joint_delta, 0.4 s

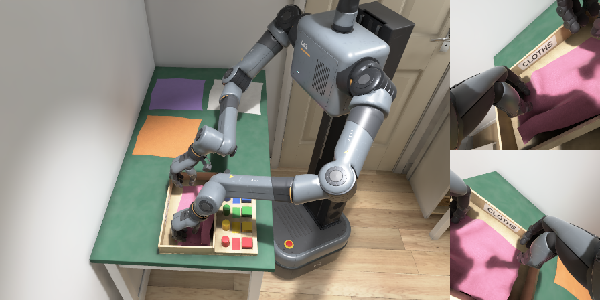R joints 46 11 -58 76 13 -88 88, 610 26 71, -8 5 -100, 91 -41 -9, 20, tips 17 29 124, 25 64 125, 6 66 124, -14 64 121. L joints 47 46 -63 80 56 -47 22, 657 190 28, -13 6 -99, -90 41 14, 15, tips 16 -31 124, 25 -62 125, 6 -63 125, -14 -63 121. Torso joints 708. Base. Camera 791 799 1051, -28 -64 -72, -92 40 0

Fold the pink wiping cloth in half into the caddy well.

R493490494492509504507485t501513497i499491498m500494499r500494499 L500498498496501501498502t500500500i500498501m500500500r500500500 B500500500
